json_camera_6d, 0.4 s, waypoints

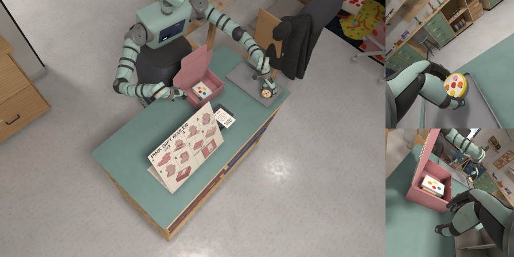R -81 -166 1520, -2 35 94, 94 -31 14, 43, tips 13 12 105, 17 67 105, 3 68 105. L 450 -214 1657, -12 56 82, -84 -50 22, 48, tips 13 -9 105, 18 -71 105, 3 -68 105. Base. Camera 2239, 5 -46 -89
{"right": {"position": [-0.081, -0.166, 1.520], "rotation": [-0.343, -0.883, 0.319, 0.939, -0.314, 0.141], "gripper": 0.043, "thumb": [0.013, 0.012, 0.105], "index": [0.017, 0.067, 0.105], "middle": [0.003, 0.068, 0.105]}, "left": {"position": [0.450, -0.214, 1.657], "rotation": [-0.530, 0.665, -0.525, -0.840, -0.499, 0.216], "gripper": 0.048, "thumb": [0.013, -0.009, 0.105], "index": [0.018, -0.071, 0.105], "middle": [0.003, -0.068, 0.105]}, "base": [0.000, 0.000, 0.000]}

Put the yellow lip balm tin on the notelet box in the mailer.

{"right": {"position": [-0.081, -0.167, 1.520], "rotation": [-0.343, -0.883, 0.319, 0.939, -0.314, 0.141], "gripper": 0.043, "thumb": [0.013, 0.011, 0.105], "index": [0.017, 0.068, 0.105], "middle": [0.003, 0.068, 0.105]}, "left": {"position": [0.391, -0.271, 1.618], "rotation": [-0.804, 0.428, -0.412, -0.574, -0.739, 0.352], "gripper": 0.033, "thumb": [0.014, -0.025, 0.103], "index": [0.018, -0.061, 0.105], "middle": [0.003, -0.060, 0.104]}, "base": [0.000, 0.000, 0.000]}
